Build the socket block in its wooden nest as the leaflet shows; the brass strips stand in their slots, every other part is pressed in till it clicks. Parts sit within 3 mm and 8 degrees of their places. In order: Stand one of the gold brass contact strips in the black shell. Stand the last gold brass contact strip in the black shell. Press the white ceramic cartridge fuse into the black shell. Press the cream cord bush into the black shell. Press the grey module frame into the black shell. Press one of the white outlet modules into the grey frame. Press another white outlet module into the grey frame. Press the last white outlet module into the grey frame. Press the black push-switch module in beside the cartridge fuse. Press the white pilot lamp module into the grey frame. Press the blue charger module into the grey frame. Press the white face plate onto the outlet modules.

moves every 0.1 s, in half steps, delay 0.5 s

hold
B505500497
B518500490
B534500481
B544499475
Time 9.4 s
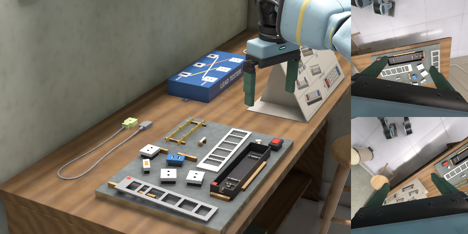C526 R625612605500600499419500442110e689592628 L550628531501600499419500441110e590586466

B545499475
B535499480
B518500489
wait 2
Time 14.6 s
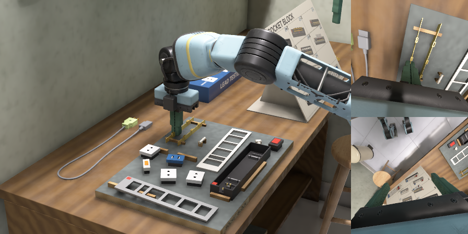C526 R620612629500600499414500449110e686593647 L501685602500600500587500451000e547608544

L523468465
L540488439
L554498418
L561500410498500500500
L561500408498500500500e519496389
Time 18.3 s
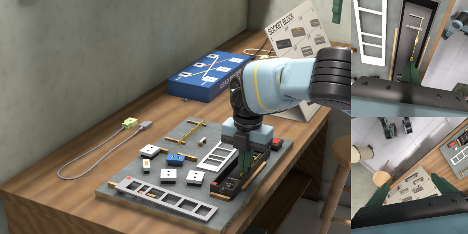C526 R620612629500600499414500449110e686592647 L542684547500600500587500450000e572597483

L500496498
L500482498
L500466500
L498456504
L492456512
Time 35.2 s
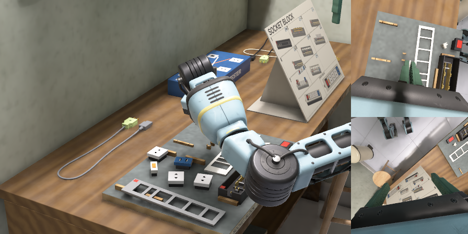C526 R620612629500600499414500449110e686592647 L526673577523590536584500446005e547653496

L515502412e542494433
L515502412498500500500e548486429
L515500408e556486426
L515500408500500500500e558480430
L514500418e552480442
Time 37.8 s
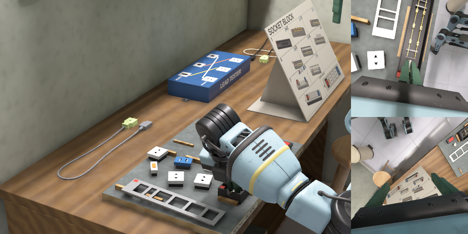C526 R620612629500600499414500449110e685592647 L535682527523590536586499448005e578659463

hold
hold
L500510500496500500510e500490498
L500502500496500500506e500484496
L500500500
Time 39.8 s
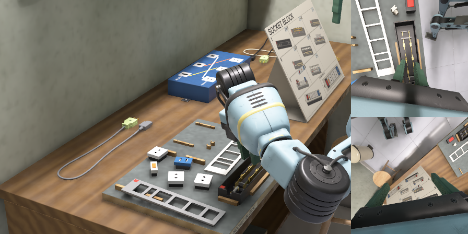C526 R620612629500600499414500449110e686592647 L546674549521597513558498418024e564646472

L526508553500528512500
L513510526500514506500
L504508508
L500504502502502500500
hold
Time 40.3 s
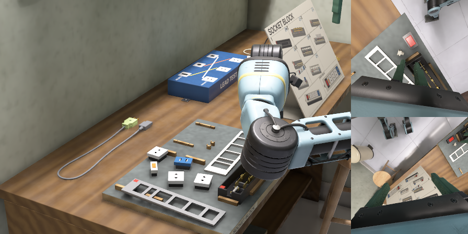C526 R620612629500600499414500449110e686592647 L560675576503600500511499401024e544638503

hold
L498508500
L496516502500498500500
L496526502
L496532502
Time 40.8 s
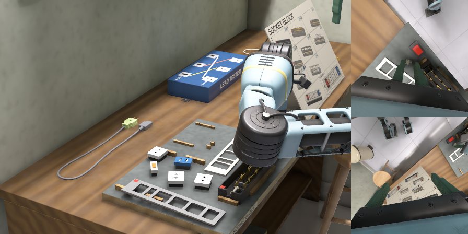C526 R620612629500600499414500449110e686592647 L561677580500600500504500400024e542637507

L498528500
L500518500
hold
L500502500
hold
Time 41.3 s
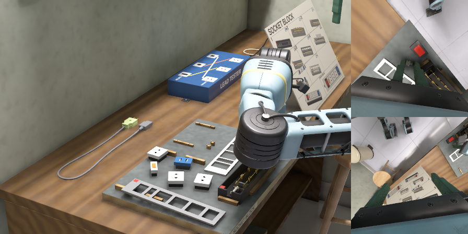C526 R620612629500600499414500449110e686592647 L561682580500600500504500400024e543638506

L500500500500500500483
hold
hold
hold
hold
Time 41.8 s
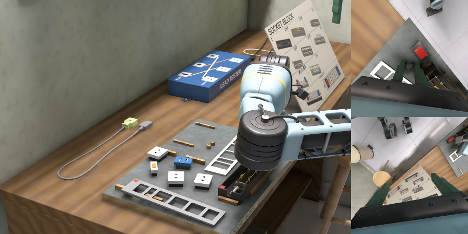C526 R620612629500600499414500449110e686592647 L561684580500600500504500400024e543639506

hold
L500486500e500502504
L500470500e498500504
L498452498e496492506
L496442492500502500500e498488504
L487460474500508500500
L475484451500514500500
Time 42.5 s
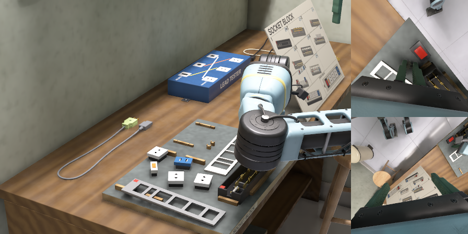C526 R620612629500600499414500449110e686593647 L561683580500600500504500400016e543639506

L462496427500518500500
L455500411498524502500
L451502405498526502500
L451500405498526500500e556522416
L449500405500526500500e558520422
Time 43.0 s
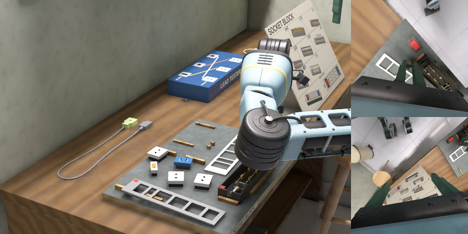C526 R620612629500600499414500449110e686592647 L559673576500600500500500400016e543638505

L451500405500526502500e558518434
L451502403498526502500e558514438
L451500407498526500500e556500444
L451500407498526500500e555482452
L455500413498524502500e549484461
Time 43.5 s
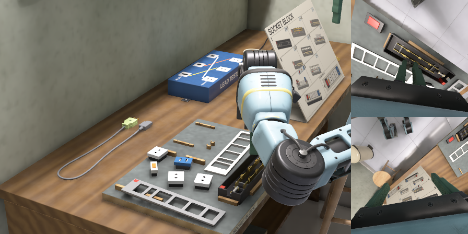C526 R620612629500600499414500449110e686592647 L547672552501600500478500402016e555643483

L466502435500518502500
L479506461500512502500
L489512482
L496516496
L500512500
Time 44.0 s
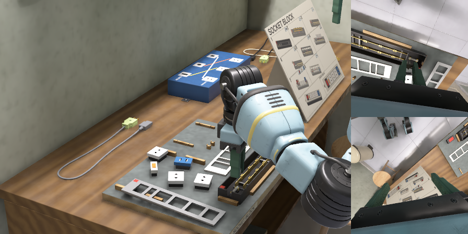C526 R620612629500600499414500449110e685593647 L533673524501600500453500411016e573644464

hold
hold
hold
L500502500
L498506500500502498500
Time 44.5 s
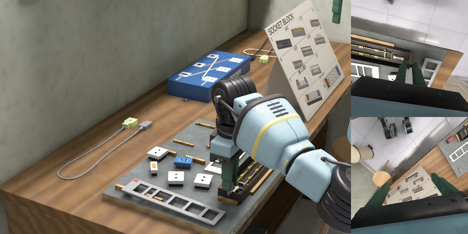C526 R620612629500600499414500449110e685593647 L530675519500600500449500414016e576645462

L498508500
L498510502498500498500
L500512500
L500512500
L500512500
L500512500
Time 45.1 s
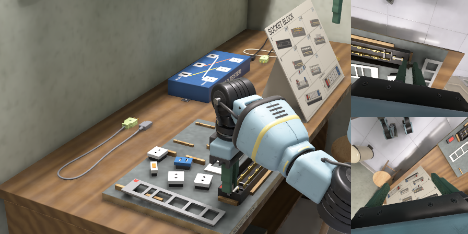C526 R620612629500600499414500449110e685593647 L530676519501600500448500414016e576645462

L500510500
L500510500
L500512500
L500514500
L500518500
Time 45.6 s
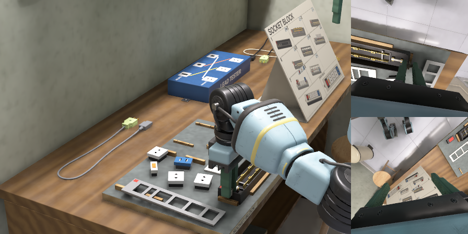C526 R620612629500600499414500449110e685593647 L530680519501600499448500414016e576645462

L500522500
L500524500
hold
hold
L500512500500500498510
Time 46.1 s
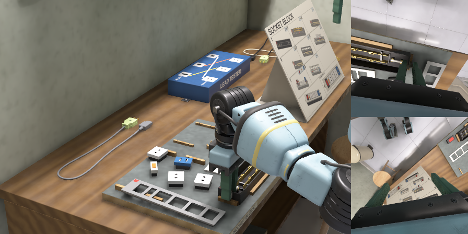C526 R620612629500600499414500449110e685593647 L530681519500600499448500414016e577645462

L500502500500500498506
L500496504
L502492506
L500478502
L496464498
L484464498
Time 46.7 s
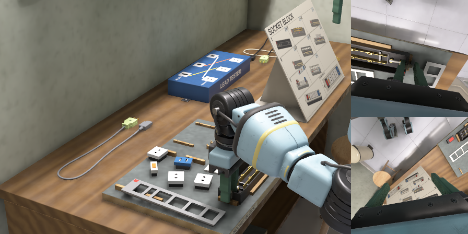C526 R620612629500600499414500449110e685593647 L530682518501600499449500414025e577645462

L466472499500500502540
L432484496502500504540
L402492493502502504536e461486531
L390496493502502504500e453484539
L396496495502500506500e455490541
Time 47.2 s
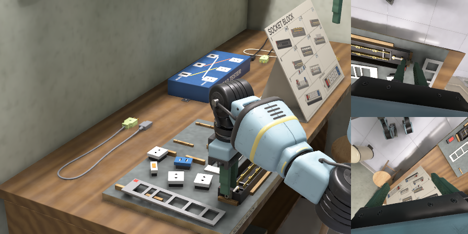C526 R620612629500600499414500449110e686593647 L529676519501600499448500414022e576645463

L424496496
L456500495
L480500499
hold
L500500500
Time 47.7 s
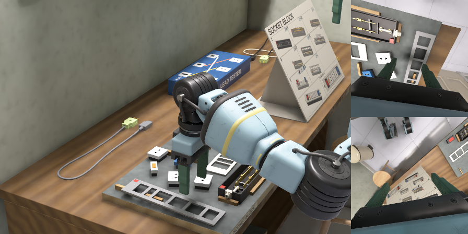C526 R620612629500600499414500449110e685593647 L507672517499600502448501415066e566643470

hold
L500502500
L500514498
L500528498
L500536498
L500538498
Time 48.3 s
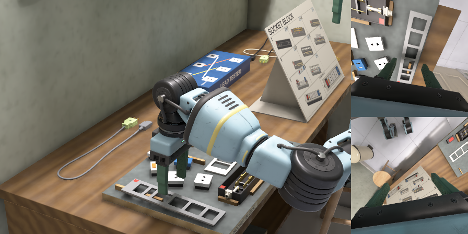C526 R620612629500600499414500449110e685593647 L499672516497600502448500415066e561642475

L500532500500500498500
L500522500
L500512500
L500504500
hold
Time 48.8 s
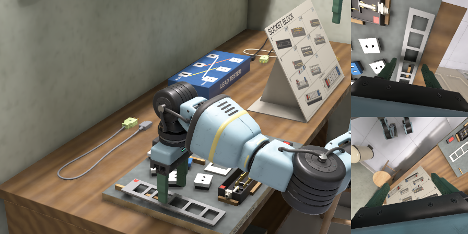C526 R620612629500600499414500449110e685593647 L499678516497600501448500415066e562642474

L500500500500500500477
L500500500
hold
hold
hold
hold
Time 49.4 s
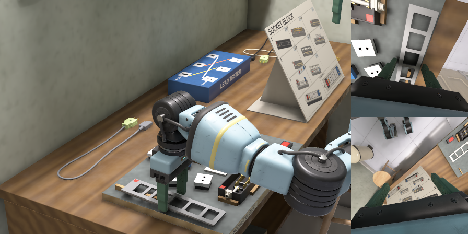C526 R620612629500600499414500449110e685593647 L499682516498600502448500415066e563643473

L500482500
L502466500
L504454502500496500500
L508450508500490500500e492490508
L525466523500470500500
L543490539500448498500
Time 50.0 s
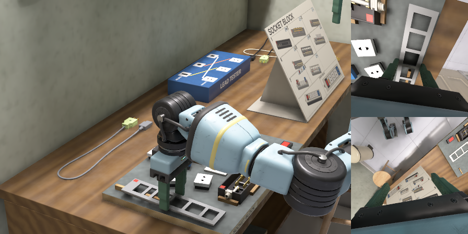C526 R620612629500600499414500449110e685593647 L499682516498600501448500415055e563643473

L558500550500432498500
L564500556500426496500
L566500558502422496500
L566500560502420496500e496494504
L566500560502422496500
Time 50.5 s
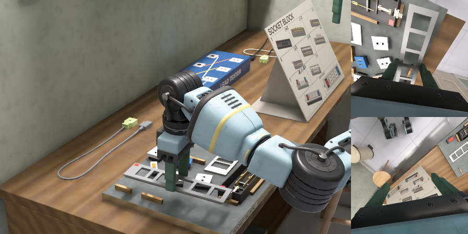C526 R620612629500600499414500449110e686592647 L502672520497600501463500407055e561642474

L566502560502422496500
L566502560502422498500
L564500556502424498500
L549502545502440498500
L533504531502458498500
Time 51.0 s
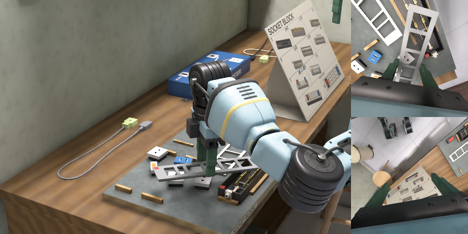C526 R620612629500600499414500449110e686592647 L519672535498600499532500405055e561642475

L516506516502478498500
L504508504
L500506500
hold
hold
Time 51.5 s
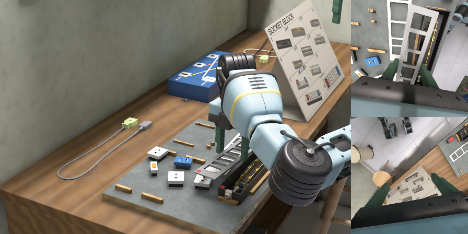C526 R620612629500600499414500449110e686592647 L535673550499600500584500446055e556642480

L506502496
L516506490
L527508481
L537510477498500498500e523496473
L535510477
L528510483
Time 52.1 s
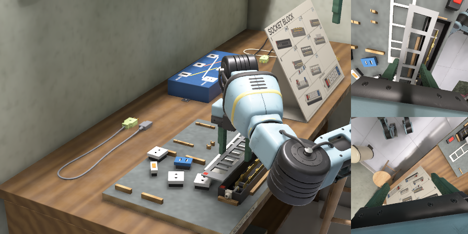C526 R620612629500600499414500449110e686592647 L536674550500600500585500448055e557642480

L514510492
L504512496
L500514500
L500514500
L500518500
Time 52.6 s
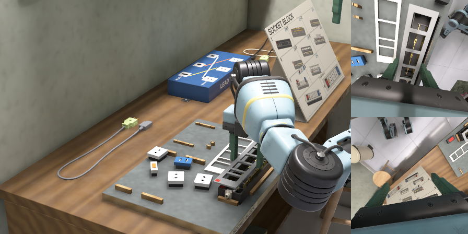C526 R620612629500600499414500449110e685593647 L543676546501600499586499448055e561642474

L500522500
hold
hold
hold
L500510500500500498510
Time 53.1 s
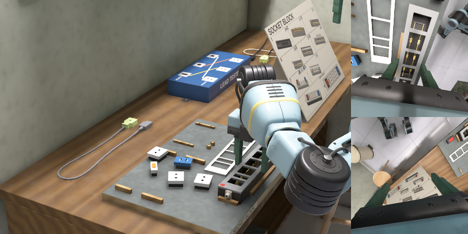C526 R620612629500600499414500449110e685593647 L545678545500600500586500448055e563642473

L500502500500500498509
L500496500
L502490500
L500478500
L494468498500502500500
L474474497500516500500
